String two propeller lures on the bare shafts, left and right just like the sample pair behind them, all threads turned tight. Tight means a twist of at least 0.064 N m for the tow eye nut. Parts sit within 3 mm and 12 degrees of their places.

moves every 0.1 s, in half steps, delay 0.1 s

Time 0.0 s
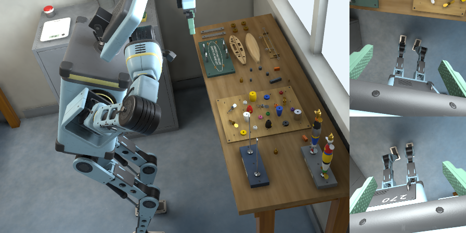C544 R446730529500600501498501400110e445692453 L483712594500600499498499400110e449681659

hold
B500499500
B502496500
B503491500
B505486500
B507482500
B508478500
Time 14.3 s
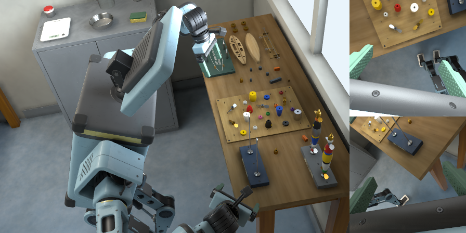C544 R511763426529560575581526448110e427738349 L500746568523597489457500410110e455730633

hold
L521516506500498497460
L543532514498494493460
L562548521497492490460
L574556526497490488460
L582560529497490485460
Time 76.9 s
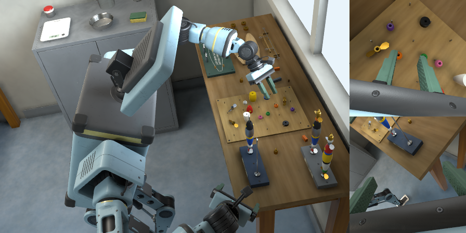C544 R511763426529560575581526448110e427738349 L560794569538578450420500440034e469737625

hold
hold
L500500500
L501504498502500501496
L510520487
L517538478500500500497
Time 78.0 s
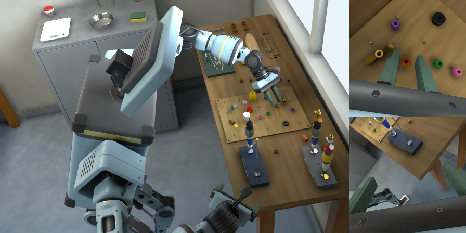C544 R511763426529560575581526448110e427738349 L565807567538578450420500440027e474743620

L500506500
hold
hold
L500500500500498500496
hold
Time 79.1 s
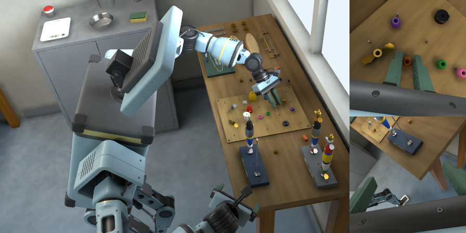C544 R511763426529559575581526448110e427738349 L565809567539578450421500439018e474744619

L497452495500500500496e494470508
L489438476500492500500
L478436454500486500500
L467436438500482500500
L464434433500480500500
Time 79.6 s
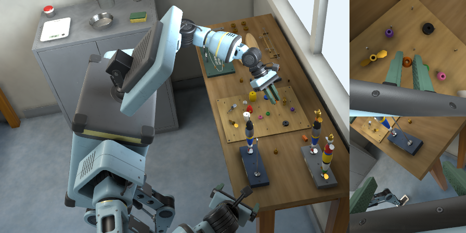C544 R511763426529559575581526448110e427738349 L562797562541578453424500435017e473737621

L464434430500478500500
L463434427499478502500e505450491
L463436427499478502500
L462436429500478500500
L462436429500476500500
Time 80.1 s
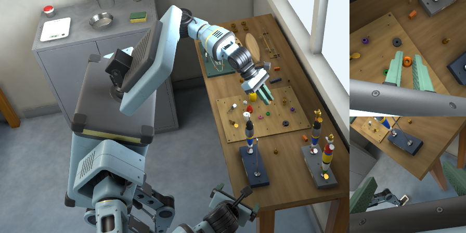C544 R511763426529559575581526448110e427738349 L552779543549578461438500422017e473724620

L462432429498476499500
L462434429499478502500e528450458
L462436429499478502500e530444447
L462434429500478500500e530444440
L461440430500478500500e528448436
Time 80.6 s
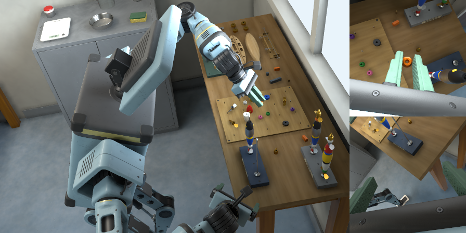C544 R511763426529559575581526448110e427738349 L541762524556578472455500410017e480712610

L464442430498480499500e524444432
L464460433500482500500
L470478445500486500500
L480492461500490500500
L489496481
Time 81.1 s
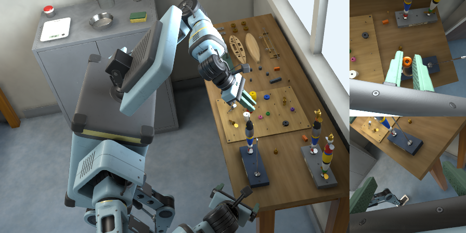C544 R511763426529559575581526448110e427738349 L530750507560578483472501404017e486699592

hold
hold
hold
L498512499
L494526498500498500500
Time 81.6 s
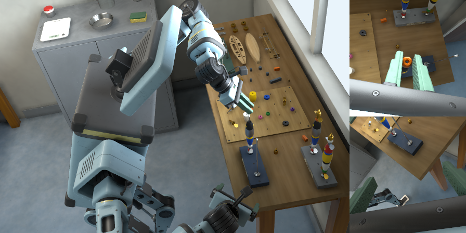C544 R511763426529560575581526448110e427738349 L529750505561578484474500404017e487698590

L496536499
L498538499e507510498
L500538500
L500536500
L498522499
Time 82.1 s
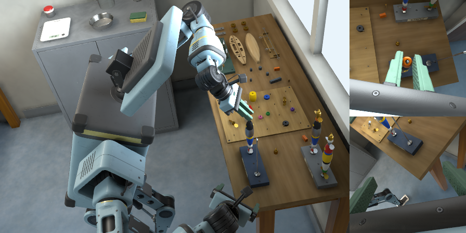C544 R511763426529560575581526448110e427739349 L528758504561578484474500403017e489702589

hold
L500502500
hold
L500500500500500500540
L500498500500500500540
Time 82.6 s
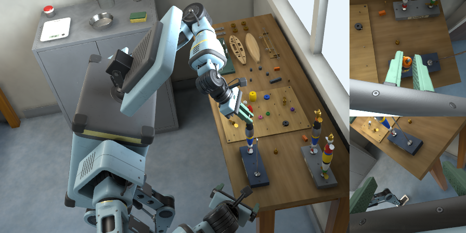C544 R511763426529560575581526448110e427738349 L528761504561578484474500403017e490703588

L500500500500500500540
L500500500500500500530
hold
hold
L496500502
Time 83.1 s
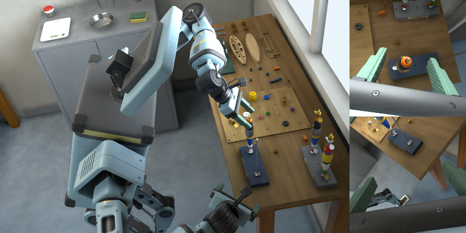C544 R511763426529560575581526448110e427738349 L528761504561578484474500403068e490703588

L475500506
L452500513
L435504527
L435512543e478496541
L469526562499498502500e472512557
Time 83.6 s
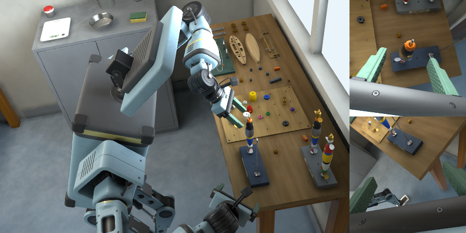C544 R511763426529559575581526448110e427738349 L519762508561578484474501403068e488703592

L511536576e468532572
L543540578500498500500e468542572
L560538576500498500500
L565538575502496501500
L565538575
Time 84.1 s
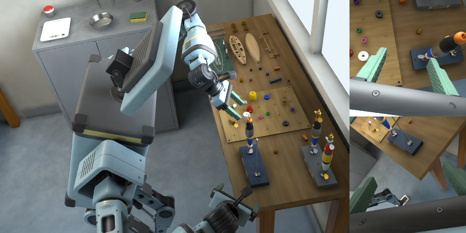C544 R511763426529559575581526448110e427738349 L523770526561578485476500403068e480710609

L565536572
L567538574500498500500e475526531
L567538574500496500500e479524527
L564536571e484524520
L565538572500496500500e489520514
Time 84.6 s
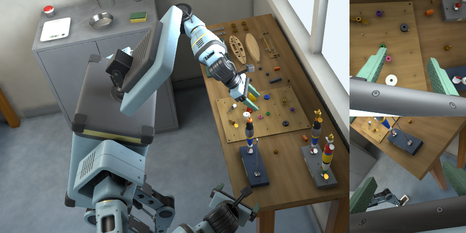C544 R511763426529559575581526448110e427738349 L542780545561578486478500402068e473719619

L565534572
L565536572501498498500
L562540573500498500500
L562532570500496500500
L555530562
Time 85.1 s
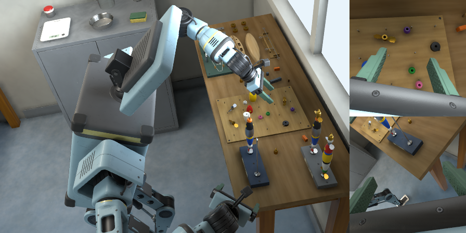C544 R511763426529559575581526448110e427738349 L560790564561578488481500402068e472725621

L542524546e512506492
L529514531
L514506514
L505500504
hold
